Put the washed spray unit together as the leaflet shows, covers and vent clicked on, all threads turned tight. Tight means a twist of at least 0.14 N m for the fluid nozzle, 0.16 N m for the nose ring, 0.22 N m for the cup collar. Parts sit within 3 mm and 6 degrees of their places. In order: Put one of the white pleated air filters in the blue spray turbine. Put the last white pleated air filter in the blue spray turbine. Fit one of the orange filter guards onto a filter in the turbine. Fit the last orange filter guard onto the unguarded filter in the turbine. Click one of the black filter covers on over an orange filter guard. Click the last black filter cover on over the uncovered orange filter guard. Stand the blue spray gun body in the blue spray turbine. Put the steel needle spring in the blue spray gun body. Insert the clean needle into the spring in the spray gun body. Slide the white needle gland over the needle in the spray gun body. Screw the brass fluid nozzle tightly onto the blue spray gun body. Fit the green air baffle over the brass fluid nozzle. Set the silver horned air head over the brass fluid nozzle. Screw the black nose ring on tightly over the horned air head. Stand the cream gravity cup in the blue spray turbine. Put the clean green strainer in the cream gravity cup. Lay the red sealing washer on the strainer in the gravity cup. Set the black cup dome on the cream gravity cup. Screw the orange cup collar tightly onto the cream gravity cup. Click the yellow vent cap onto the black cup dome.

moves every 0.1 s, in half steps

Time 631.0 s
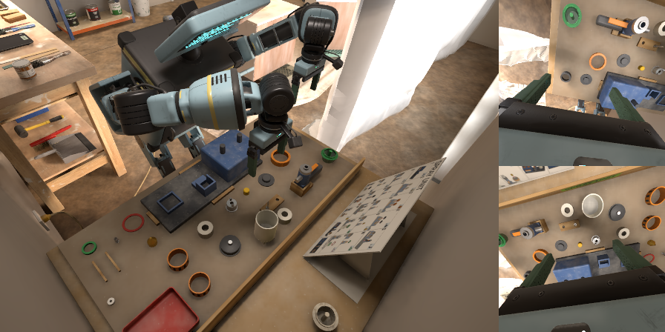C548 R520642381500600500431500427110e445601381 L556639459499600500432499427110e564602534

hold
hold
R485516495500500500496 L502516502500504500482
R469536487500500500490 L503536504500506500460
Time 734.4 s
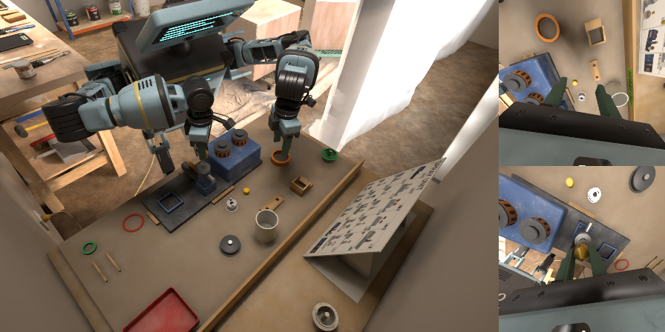C548 R474659404500600500495500400027e400612386 L534654409500600500529500404055e548608484

hold
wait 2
R495506497
R493514495
R495518497
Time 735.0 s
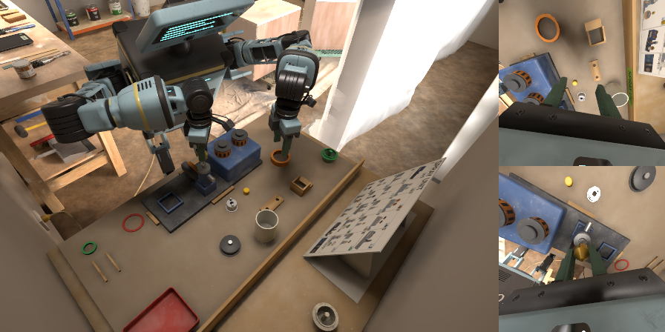C548 R473660403500600500495500400027e399613386 L534654409500600500529500404055e548608484

R498518500
R500524500
R500530500
R500532500
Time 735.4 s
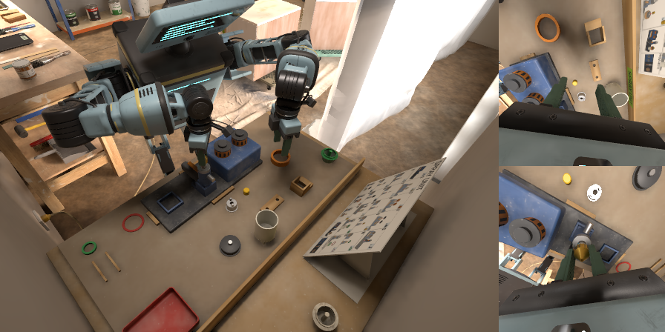C548 R473666403500600500495500400027e399616385 L534654409500600500529500404055e548608484

R500526500
R500516500
R500506500
hold
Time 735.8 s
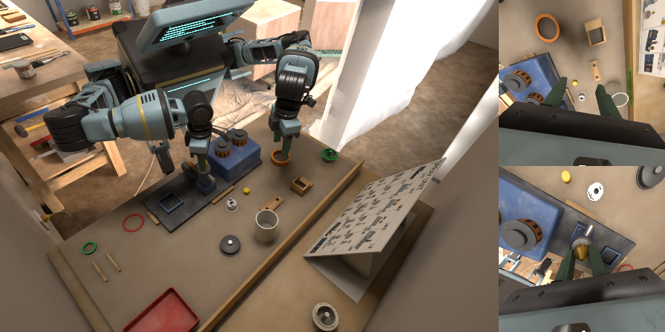C548 R473669403500600500495500400027e399618384 L534654409500600500529500404055e548608484

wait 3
R500500500
hold
hold
R500502500500514500500
R500504500500536500500e498492502
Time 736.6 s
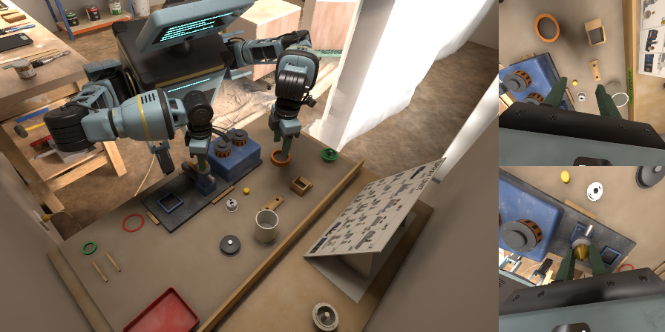C548 R473670403500600500491500400027e399618384 L534654409500600500529500404055e548608484

R500502500500566500500
R500500500500590498500e495482505
R500500498500602498500
R500500498500604500500e497480507
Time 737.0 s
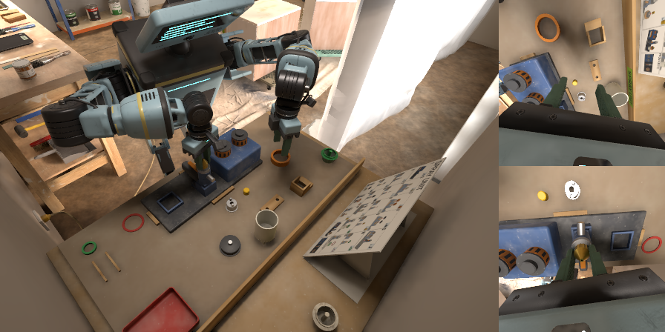C548 R473670403500600500436500423027e398615385 L534654409500600500529500404055e548608484

R500500498500606500500
R500500498498606500500
R498500498498606498500e498478509
R498500500500606498500
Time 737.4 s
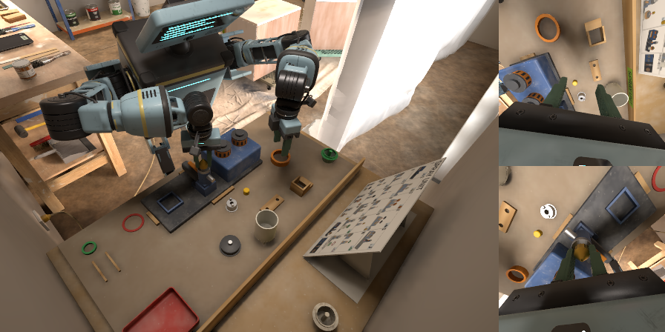C548 R473670403500600500400500492027e398611387 L534654409500600500529500404055e548608484

R498500500500604500500e498476511
R500502500500604500500
R500502500500606500500
R498502500500606500500e500474512
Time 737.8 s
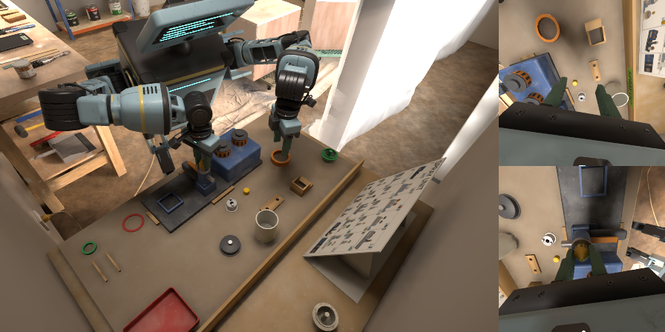C548 R473670403500600500424500565027e398606389 L534654409500600500529500404055e548608484

R498502500500604498500
R498502500500604500500
R498502500500606500500e503474516
R498502502500606500500
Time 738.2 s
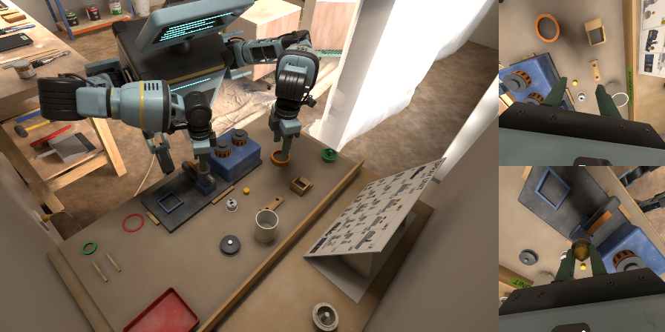C548 R473670403500600500491500600027e398601392 L534654409500600500529500404055e548608484

R498502502500604500500
R498502502500602500500e503488508
R500502502500602500500e503494504
R500502502500604500500e504504497
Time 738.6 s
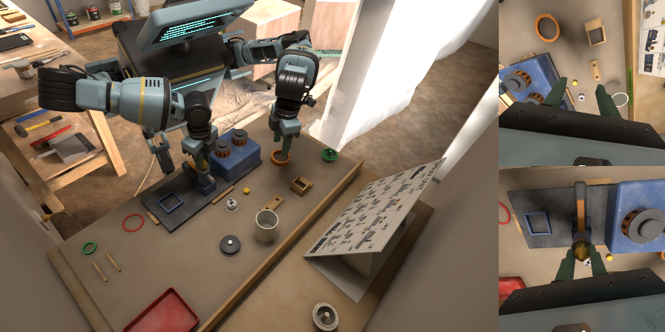C548 R473670403501600500563500578027e398597394 L534654409500600500529500404055e548608484

R500502502500606500500
R500502500500604500500e502504498
R500502502500604500500
R500502500500606500500e502506498
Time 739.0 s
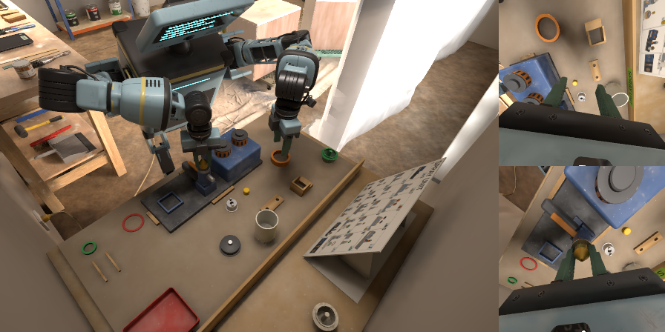C548 R473670403500600500599500510027e398597394 L534654409500600500529500404055e548608484

R500502502500606500500
R500502500500606500500e501506496
R502502500500604500500
R502502500502600500500
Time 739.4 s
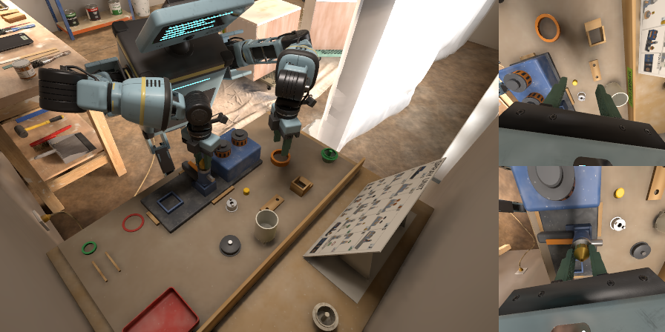C548 R473670403500600500577500437027e399597394 L534654409500600500529500404055e548608484

R500502500500566500500
hold
R500502500500504500500
hold
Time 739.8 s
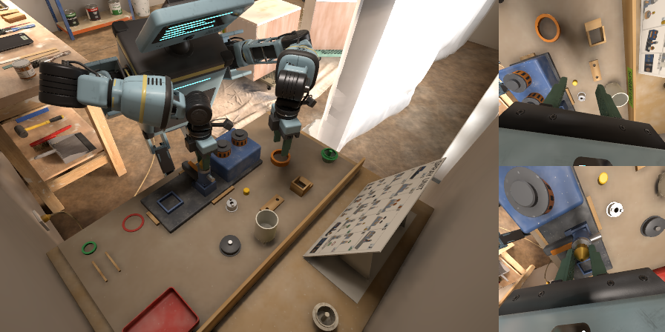C548 R473670404500600500556500417027e399595395 L534654409500600500529500404055e548608484

R500502500500498500510
R500502500500482500508
R500502500500460500500
R500500500500434500500e496534478
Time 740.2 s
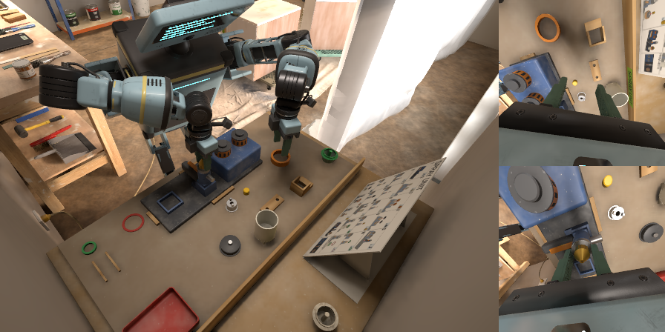C548 R473670404500600500567500425035e399597394 L534654409500600500529500404055e548608484

R500498500500412502500
R500500500500400502500
R500500500500398500500
R498500500500398500500
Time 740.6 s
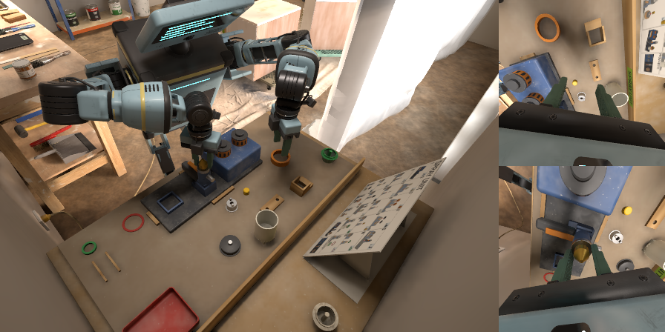C548 R473670404500600500599500486035e398604390 L534654409500600500529500404055e548608484

R498500500500398500500
R500500498500398500500
R500500498500398502500e501518492
R500500500500398502500
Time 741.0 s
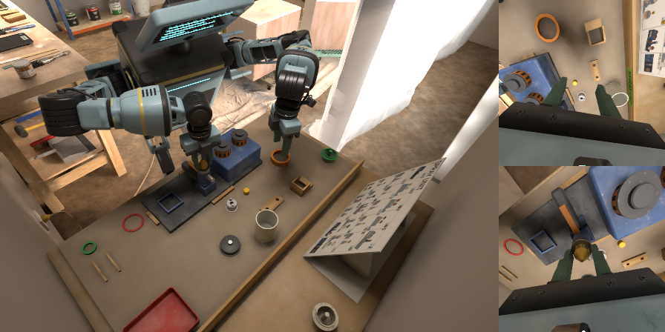C548 R473670403500600500581500558035e398609387 L534654409500600500529500404055e548608484

R500500502500398500500
R500502500500400500500
R500500498500398500500e499516494
R500500498500398500500
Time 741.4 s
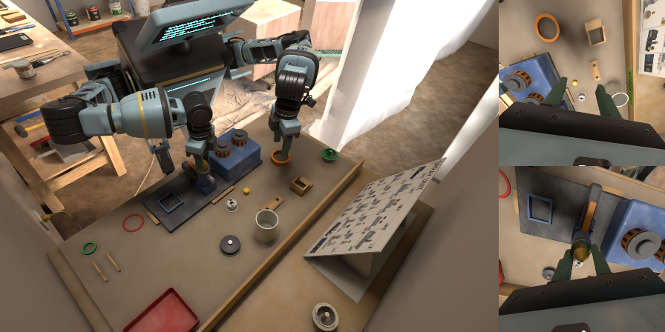C548 R473670403500600500518500598035e398614385 L534654409500600500529500404055e548608484

R500500500500398500500
R500500500500398502500e503514495
R500500500500398502500e504504499
R500500500500398500500
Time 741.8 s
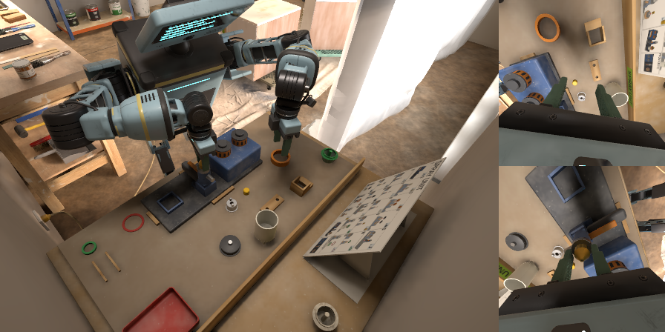C548 R473670403500600500445500583035e398616385 L534654409500600500529500404055e548608484

R500500500500400500500e502508498
R502500500500400500500
R502500500500398500500
R500502500500398500500
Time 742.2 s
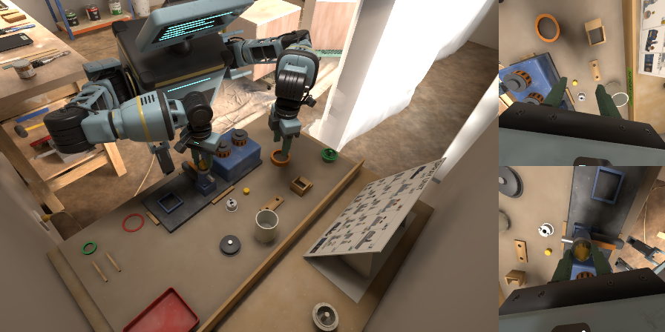C548 R473670403500600500403500523035e399620384 L534654409500600500529500404055e548608484

R500500500500398500500e502510498
R500500500498398502500
R500500500498402502500
R500500500500436500500
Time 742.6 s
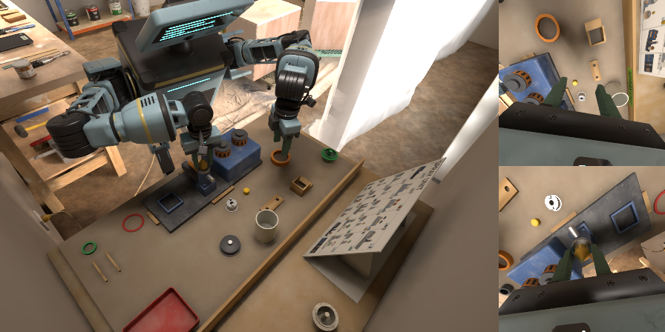C548 R473670403500600500413500451035e399622383 L534654409500600500529500404055e548608484

R500500500502474500500
R500500500500496500500
hold
R500500500500502500481
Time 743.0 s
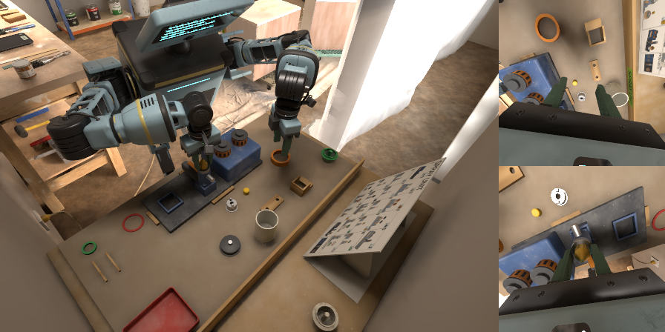C548 R473670403500600500419500441035e399623383 L534654409500600500529500404055e548608484

R500500500500518500500
R500500500500540500500
R500500500500566500500e501486504
R500500500500588500500
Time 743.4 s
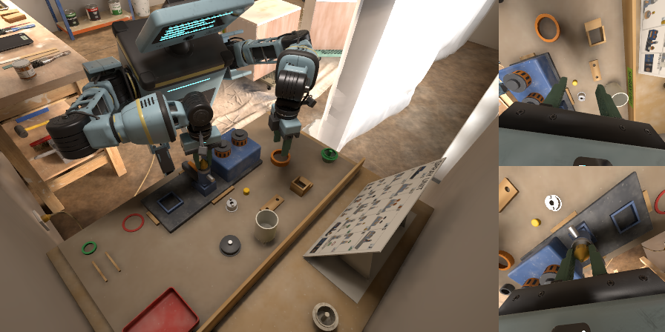C548 R473670403500600500406500466026e399622383 L534654409500600500529500404055e548608484

R500500500500600500500
R500500500500602500500e499484504
R500500500500602498500
R500500502500604498500
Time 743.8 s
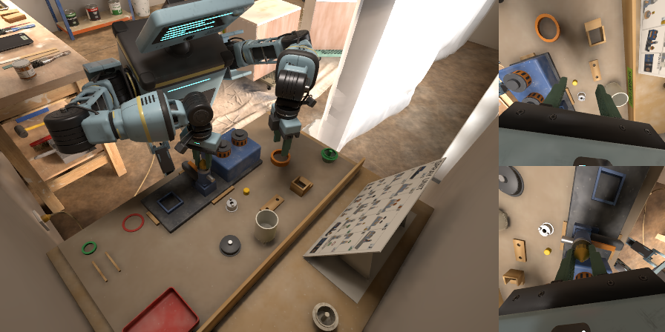C548 R473670403500600500408500539026e399619384 L534654409500600500529500404055e548608484

R500500500500602500500e499480506
R500500500500602500500
R500500500500602498500
R500500500500602498500e497480507
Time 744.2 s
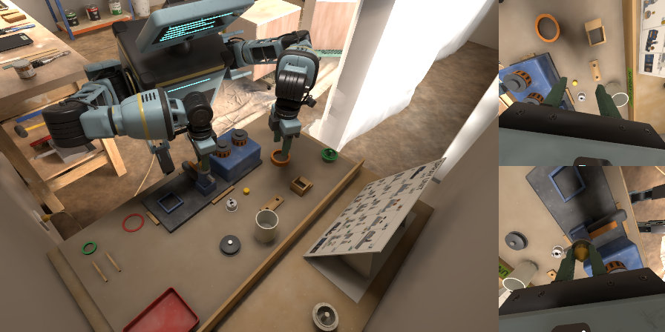C548 R473670403500600500460500592026e398615385 L534654409500600500529500404055e548608484

R500500500500602498500
R500500500500602500500
R500500500500602500500
R500500500500602500500e498478509
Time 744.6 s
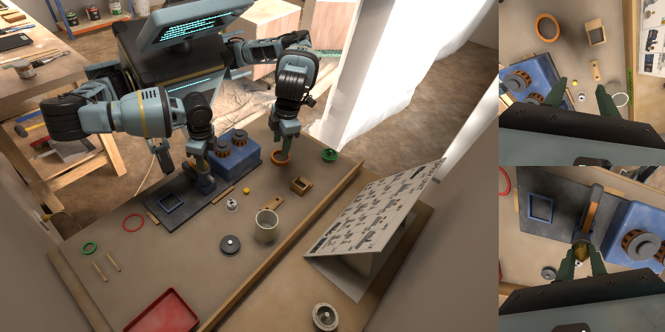C548 R473670403500600500535500594026e398611386 L534654409500600500529500404055e548608484

R500500500500602500500
R500500500500602500500
R500500500500602500500e500474512
R500500500498602500500
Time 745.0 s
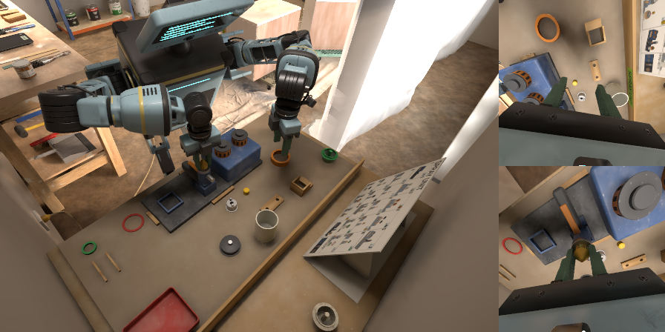C548 R473670403500600501590500544026e398606389 L534654409500600500529500404055e548608484

R500500500498604500500
R500500500500602500500
R500500500500602500500
R500500500500602500500e503474516
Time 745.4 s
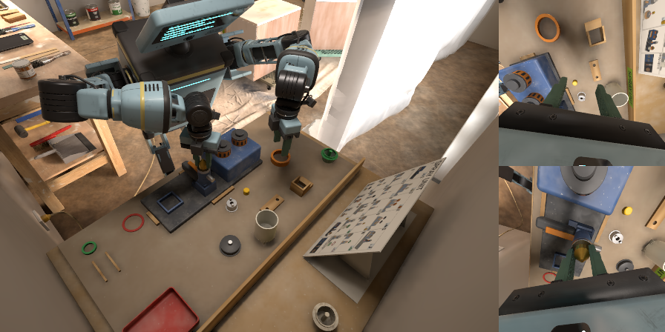C548 R473670403500600500595500469026e398602391 L534654409500600500529500404055e548608484

R500500500500602500500
R500500500500596500500
R500500500500562500500
R500500500500524500500
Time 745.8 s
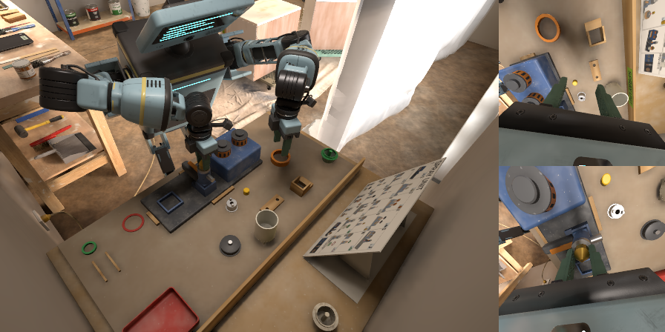C548 R473670403500600500558500418026e399597394 L534654409500600500529500404055e548608484

hold
hold
R500500500500480500510
R500500500500458500509
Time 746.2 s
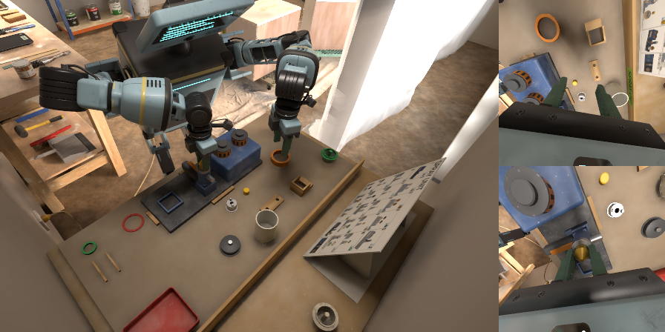C548 R473670403500600500560500420033e399597394 L534654409500600500529500404055e548608484

R500500500500432500500
R500500500500410500500e498518488
R500502500500398500500
R500500500500398500500
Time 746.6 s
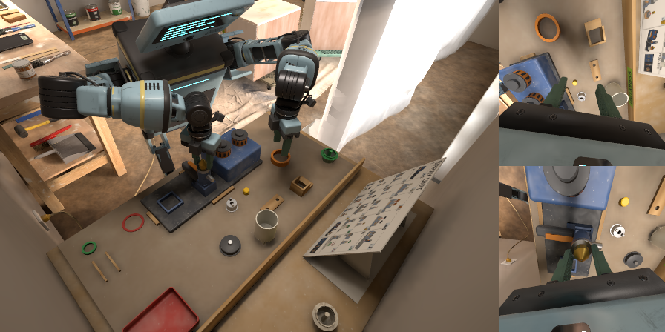C548 R473670403500600500595500469035e398602391 L534654409500600500529500404055e548608484

R498500498500398500500
R500500498498398500500e500520490
R500500500500398500500
R500500502500398502500
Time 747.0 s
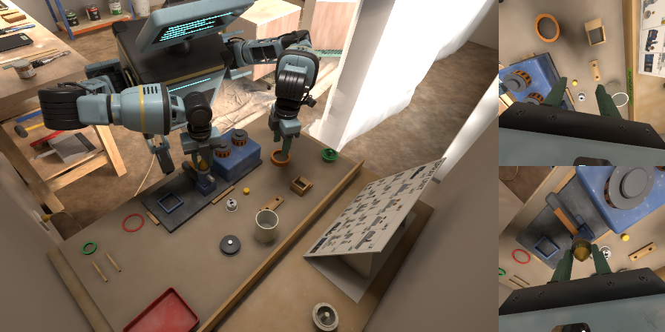C548 R473670403500600500590500544035e398607388 L534654409500600500529500404055e548608484

R500502500500398500500e501520492
R500500500500398500500
R500498500500398500500
R500500500500398500500
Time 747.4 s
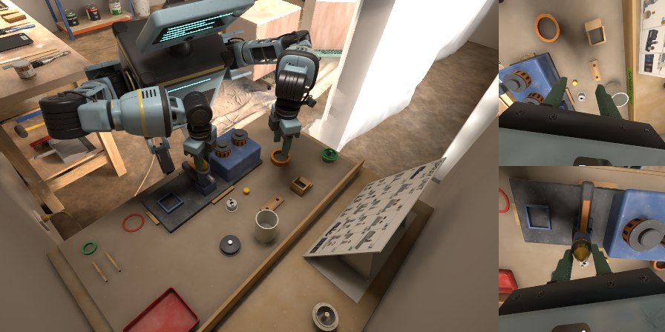C548 R473670403500600500535500594035e398611386 L534654409500600500529500404055e548608484

R500502500500398500500e501516494
R500500500500398500500
R500498500500398500500
R500502500500398502500e503514495
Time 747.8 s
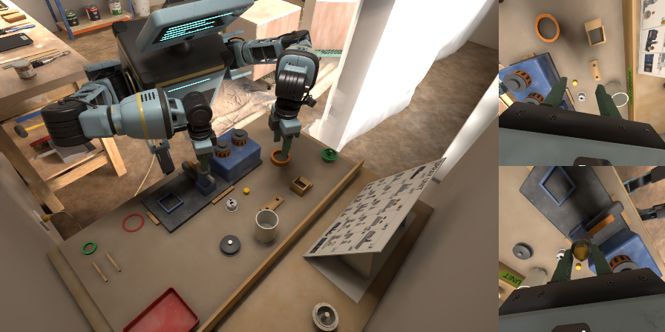C548 R473670403500600500460500592035e398616385 L534654409500600500529500404055e548608484

R502500500500398502500
R500500500500398500500
R500500500500398500500
R500500500500398500500e501516496
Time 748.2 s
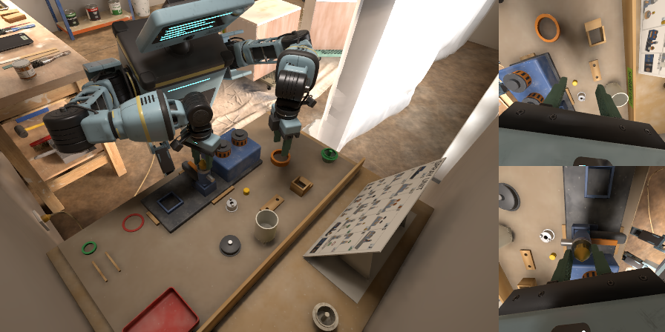C548 R473670403500600500408500539035e399619384 L534654409500600500529500404055e548608484

R500500500500398500500
R500500500500398500500e502510498
R500500500498398500500
R500500500498406500500
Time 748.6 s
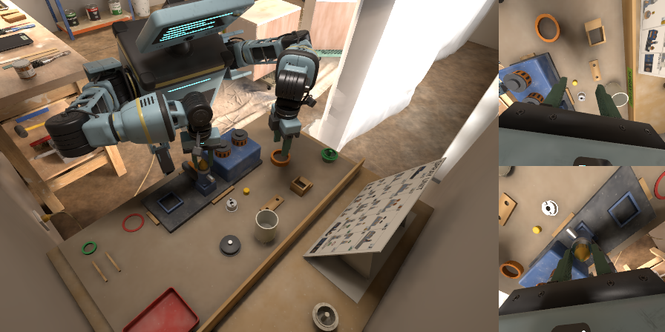C548 R473670403500600500406500465035e399622383 L534654409500600500529500404055e548608484

R500502500500440502500
hold
R500500500500496500500
hold
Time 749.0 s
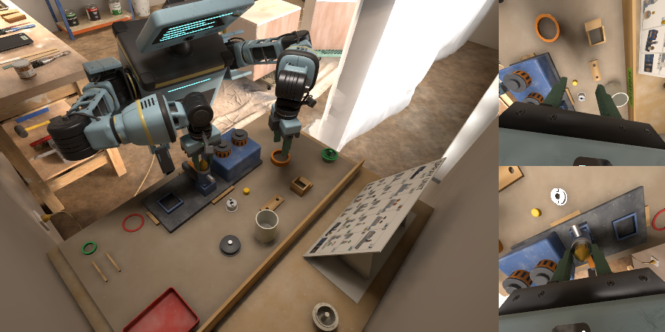C548 R473670403500600500419500441035e399623383 L534654409500600500529500404055e548608484

hold
R500500500500520500481
R500500500500544500500
R500500500500570500500e496486503
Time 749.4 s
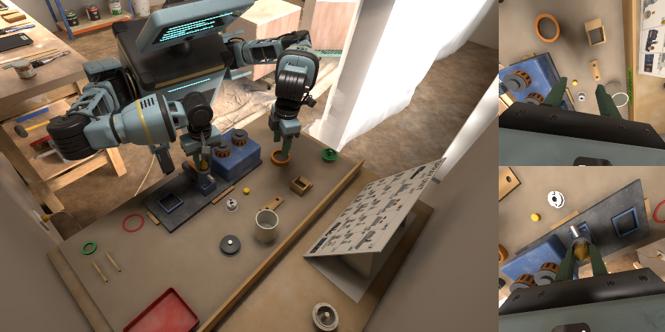C548 R473670403500600500411500454027e399623383 L534654409500600500529500404055e548608484

R500500500500590500500
R500500500500600500500
R500500500500604500500e499484504
R500500500500602500500
